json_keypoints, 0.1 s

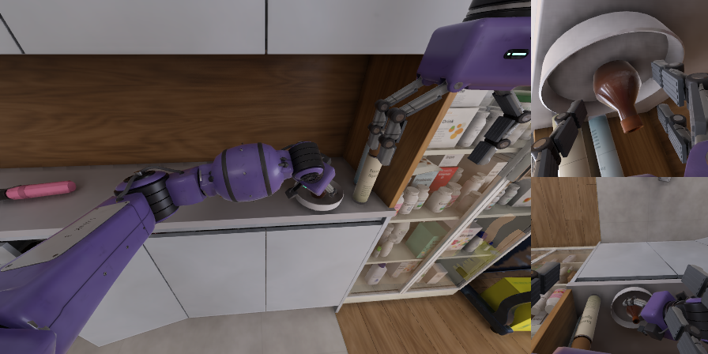R 502 -186 300, 0 0 -100, 0 100 0, 128. L 727 -77 66, 65 -28 -71, 55 82 18, 86. Camera 210 16 435, 81 15 -56, 18 -98 0
{"right": {"points": [501.6, -186.4, 419.7, 501.7, -260.3, 299.6, 501.7, -112.4, 299.7]}, "left": {"points": [649.1, -43.5, 150.5, 756.0, -33.7, 75.2, 698.3, -119.9, 56.0]}}

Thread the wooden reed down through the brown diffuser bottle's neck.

{"right": {"points": [501.2, -186.4, 419.8, 501.4, -260.3, 299.8, 501.4, -112.3, 299.8]}, "left": {"points": [628.3, -32.5, 174.1, 735.2, -22.5, 98.8, 676.9, -108.9, 79.2]}}
